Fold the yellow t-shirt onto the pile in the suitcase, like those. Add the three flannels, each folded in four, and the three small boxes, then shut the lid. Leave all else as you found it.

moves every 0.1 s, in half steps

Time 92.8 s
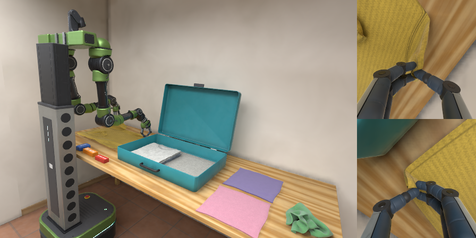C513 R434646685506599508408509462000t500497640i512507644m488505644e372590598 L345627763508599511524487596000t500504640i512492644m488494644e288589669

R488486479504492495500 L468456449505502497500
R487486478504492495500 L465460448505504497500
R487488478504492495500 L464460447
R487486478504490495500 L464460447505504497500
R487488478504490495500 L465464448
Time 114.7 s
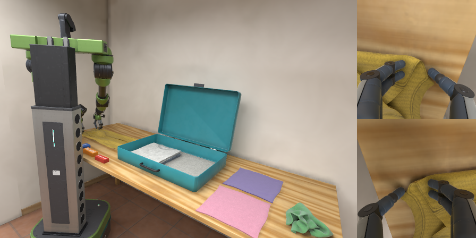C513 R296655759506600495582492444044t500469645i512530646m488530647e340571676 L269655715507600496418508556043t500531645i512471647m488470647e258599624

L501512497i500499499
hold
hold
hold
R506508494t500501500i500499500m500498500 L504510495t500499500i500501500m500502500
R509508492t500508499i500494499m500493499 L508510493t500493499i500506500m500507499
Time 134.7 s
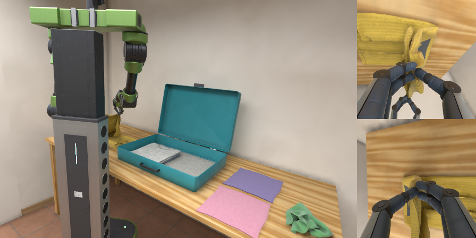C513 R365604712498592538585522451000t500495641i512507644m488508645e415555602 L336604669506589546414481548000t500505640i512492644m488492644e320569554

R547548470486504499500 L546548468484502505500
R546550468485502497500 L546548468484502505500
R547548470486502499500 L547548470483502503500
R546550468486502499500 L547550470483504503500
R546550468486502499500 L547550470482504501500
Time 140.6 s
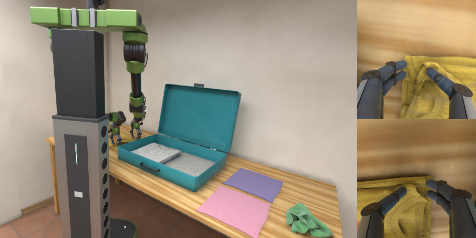C513 R410649683505600497583494444039t500472646i512527646m488527647e430561595 L380649638505600497417506556039t500529646i512473647m488473647e331570573

R519500484497500495500t500496500i500504500m500504500 L519500484497500495500t500503500i500496500m500496500
R526498480495500491500t500497500i500504500m500504500 L526498480495500491500t500503500i500497500m500497500
R529496478494500490500 L529496478494500490500
R531492477494500490500t500498500 L531492477494500490500t500502500i500498500m500498500
R531480477i500501500 L526482478497500490500
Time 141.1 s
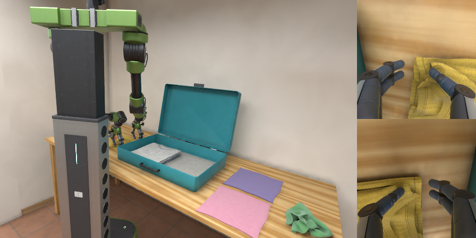C513 R416649679510599493582488444047t500468646i512531647m488531647e431562592 L385649635510599493418512556047t500533646i512469647m488469647e331570572

R527468479500500493500 L521470481500500493500
R520452483506500494500 L510452485506500494500
R514438487513500495500 L502438487511500496500
R509430488516500495500 L494430490517500497500
R506426490519500496500 L490426492519500496500
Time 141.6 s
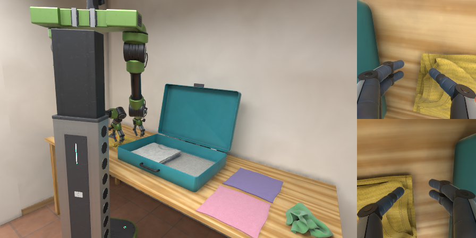C513 R419639677514599499582488444047t500467646i512532647m488532647e432566583 L386638632514599499418512557048t500533646i512468647m488468647e328570569

R503430494517500497500 L488430495517500497500
R502438496513500499500 L491438496513500499500
R502456496 L494458497
hold
hold
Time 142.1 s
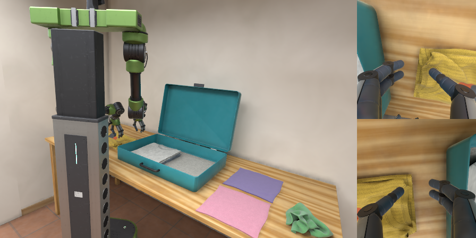C513 R420629676514599506582492443047t500467646i512532647m488532647e433568577 L385629632515599506419508557048t500533646i512468647m488468647e323570565

hold
R499498498
hold
hold
B500504495
B501511487
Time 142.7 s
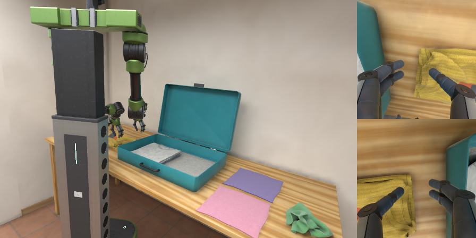C513 R420629676514599506581492442047t500467646i512532647m488532647e433568576 L385629632514599506419508558048t500533646i512468647m488468647e323570566

B502520478
B503529469
B503537460
B504544451
B505550444
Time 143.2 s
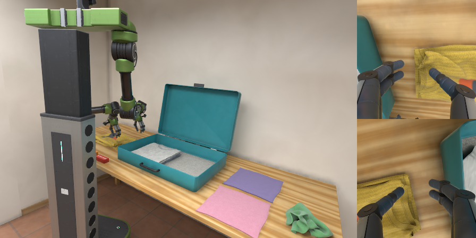C513 R421629673515599504572492431047t500467646i512532647m488532647e421568573 L380629634515599504428508569048t500533646i512468647m488468647e311570576

B507555438
B508560432
L498500501 B509564428
B509567424
B509569422
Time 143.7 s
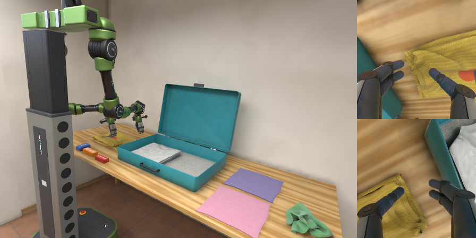C513 R422629668516599500552492415047t500467646i512532647m488532647e397568571 L372629641516599500448508585048t500533646i512468647m488468647e291570601

B509571421
B510571421
B510569422
B509567424
B508564427
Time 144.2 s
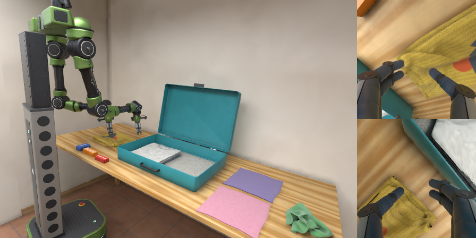C513 R421629662515599496526492404047t500467646i512532647m488532647e370568576 L366629650515599495474508596048t500533646i512468647m488468647e277570635

B508560432
B507555438
B505549445
B504543452
B504536460
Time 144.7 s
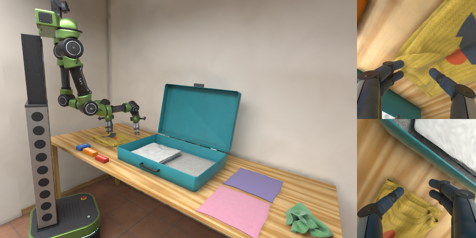C513 R419629658514599492506492401047t500467646i512532647m488532647e351568585 L363629658514599492495508599048t500533646i512468647m488468647e273570663

B503528468
B502520477
B501512487
hold
hold
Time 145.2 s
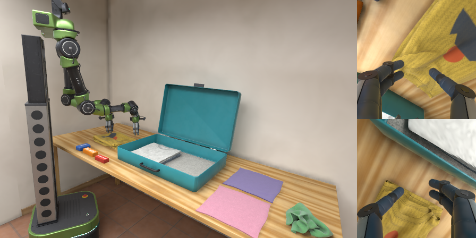C513 R419629657513599492500492400047t500467646i512532647m488532647e345568589 L363629660513599492500508600048t500533646i512468647m488468647e273570672

hold
hold
hold
R498498501499500498500
R498498501
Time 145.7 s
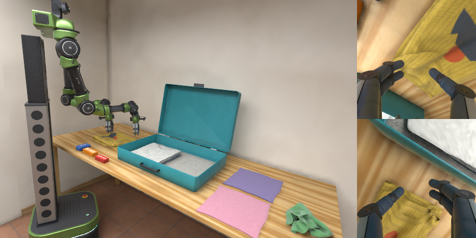C513 R419629656514599492500492400047t500467646i512532647m488532647e345568588 L363629660513599492500508600048t500533646i512468647m488468647e273570672

hold
hold
R499500494498494497500t500498500i500502500m500502500 L508500502498494497500t500503500i500498500m500498500
R498500489495486491500t500496500i500504500m500504500 L518500508493486492500t500504500i500496500m500496500
R498502485488476484500i500504500m500504500 L530500512489474485500
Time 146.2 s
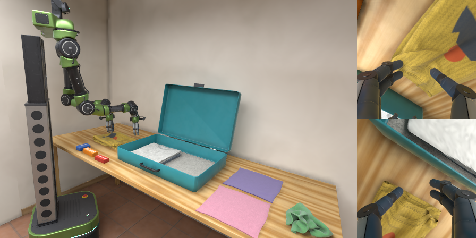C513 R419629655517598491503490401052t500465646i512534646m488534647e344568588 L364629660516598491497510599053t500536646i512466647m488466647e273570672

R496502481485468479500 L537500516486466480500
R497504479483462475500 L542500517484462477500
R496504477482460473500 L546500519482458478500
R497502479482458473500 L548500523482456478500
R498502480481458476500 L548500527482456478500
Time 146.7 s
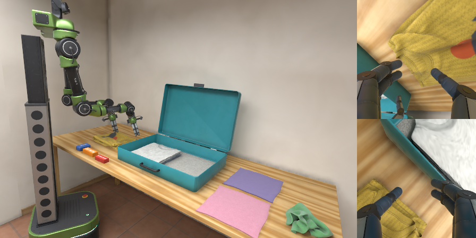C513 R419630651536592486526476406055t500463646i512536646m488536646e340569585 L374629664533593486473523593055t500537646i512465647m488465646e275570671

R499500482481458476500 L546498531482456478500
R498500485481458476500 L545498534482456478500
R496500486482458478500 L544496537482454478500
R496498489481458479500 L544496539482454478500
R494496490481458479500 L541494543483454480500
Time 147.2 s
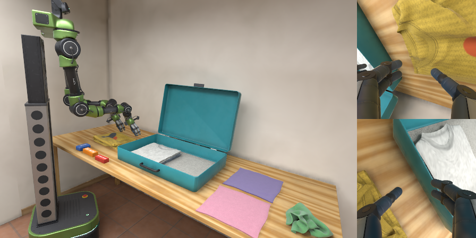C513 R420630649553584488546460421055t500463646i512536646m488536646e336570582 L383629671550586488451540578055t500537646i512465647m488465646e278570671

R492498491481458479500 L541494546483454480500
R493496492482458481500 L538494550484454481500
R492496493482458481500 L535494549484454481500
R490496494483458482500 L535492552484454481500
R488496495483458482500 L531492554484454481500
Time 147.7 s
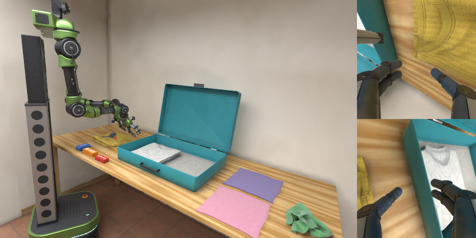C513 R419629647566575495559444442055t500463646i512536646m488536646e332570579 L392628680563578497436554554055t500537646i512465647m488465646e281570671

R488496495481458483500 L528492556484454481500
R486496496481458483500 L524494558484452481500
R485496497481458483500 L524492560484452481500
R483496498482458485500 L522492561485452483500
R481496499482458485500 L518492563485452483500
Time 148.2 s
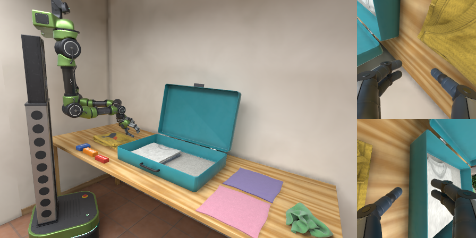C513 R416628647574567507566431469055t500463646i512536646m488536646e328570575 L397626692571570510430567526055t500537646i512465647m488465646e284570672

R481496499480458486500 L516494563484454484500
R478498499481458488500 L512494565484454484500
R478498499481458488500 L510494564484452484500
R477498500481458488500 L506494566484452484500
R477498500481460488500 L504494567484452484500
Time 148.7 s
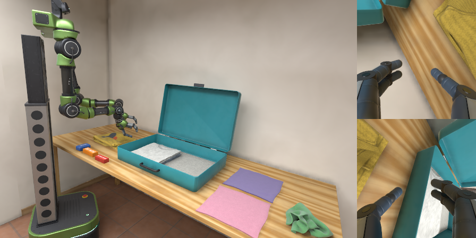C513 R413628648575562520564423497055t500463646i512536646m488536646e325570572 L400625706572564526435576496055t500537646i512465647m488465646e287570674

R474500499480460489500 L502494566484452484500
R473500497481460491500 L499496566485452486500
R470502497481458491500 L496498565483452487500
R470502497481458491500 L495498563483452487500
R471502498481460491500 L495498559483452487500
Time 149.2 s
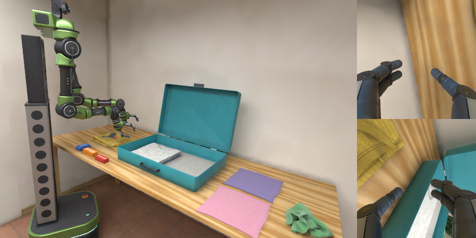C513 R407628648572561533556421524055t500463646i512536646m488536646e322570568 L400625719567561542448579467055t500537646i512465647m488465646e289569676

R473502502481460491500 L496500549483454487500
R475504505479458492500 L501504534481456488500
R477504509477456493500 L508506518480460489500
R478506513477454493500 L514508504480462489500
R480506517477454493500 L515510494479464487500
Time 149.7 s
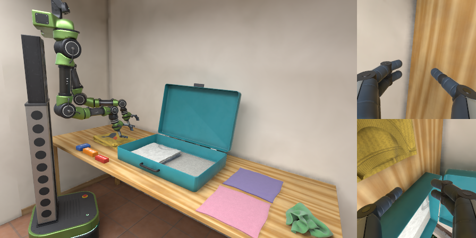C513 R403629650564563544541424550055t500463646i512536646m488536646e321570566 L401626725558563552467577445055t500537646i512465647m488465646e293568678

R480508517477454493500 L515510486477464488500
R480508514475454494500 L515512482476464491500
R479510512475454494500 L516512479474464492500
R477510511474454495500 L514514476475466494500
R476510510475454496500 L514514476474464492500
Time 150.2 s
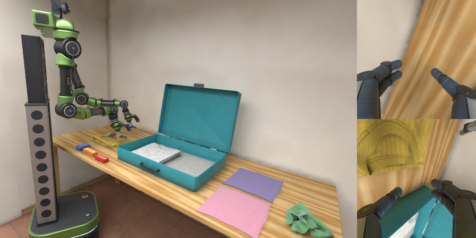C513 R399631653552569551518433572055t500463646i512536646m488536646e322570567 L404629721549568554487567427055t500537646i512465647m488465646e297567678

R475510505475454496500 L513514474474464492500
R476512502475454496500 L512514472474464495500
R475512501473456497500 L510514469472464496500
R475512501473456497500 L510514466473464497500
R476512498471456498500 L510514466473464497500
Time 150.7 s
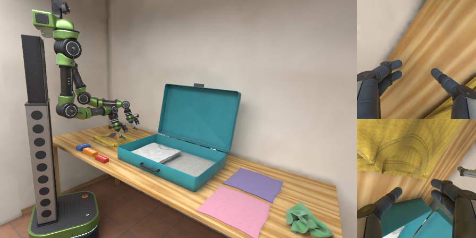C513 R394634654537577552492447584055t500463646i512536646m488536646e323570568 L406632716538576552509553416055t500537646i512465647m488465646e301566679

R476512495471456498500 L509516464471464498500
R475512494471456498500 L509514460469464499500
R475512489470456501500 L508514458469462499500
R474510487470456501500 L509512456469462499500
R478510485470458501500 L508514454469462502500
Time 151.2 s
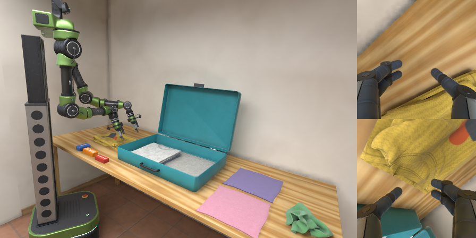C513 R389637652522587545466464587055t500463646i512536646m488536646e325570570 L408636708525586544532536412055t500537646i512465647m488465646e305565679

R477510484470458501500 L508510454469464502500
R477508481469458502500 L507510449467464503500
R479508480469458502500 L506510448468464505500
R480506477467458503500 L507508445468464505500
R481504476467458503500 L507506445466464506500
